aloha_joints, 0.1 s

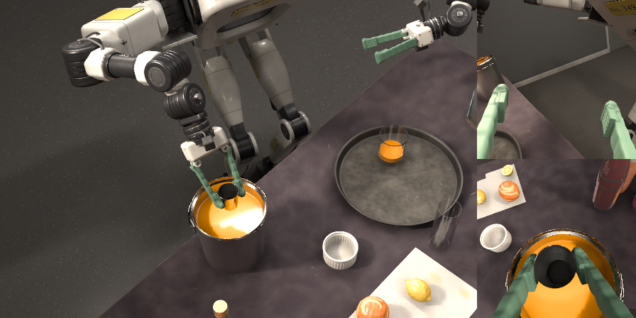R joints 154 51 -96 90 -72 -3 -57, 762 -384 246, 64 10 -76, 15 -99 -1, 41. L joints 84 67 -34 118 -48 54 -142, 455 200 204, -20 -96 -19, -86 26 -43, 124. Torso joints 308. Camera 1684 -681 1585, -59 21 -78, 42 91 -7
[1.458, 1.178, -0.599, 2.055, -0.842, 0.939, -2.480, 1.00, 2.696, 0.885, -1.671, 1.579, -1.258, -0.048, -1.000, 0.33, 0.308]

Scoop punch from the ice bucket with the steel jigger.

[1.459, 1.177, -0.600, 2.054, -0.843, 0.939, -2.480, 1.00, 2.693, 0.892, -1.671, 1.580, -1.253, -0.063, -1.000, 0.29, 0.308]
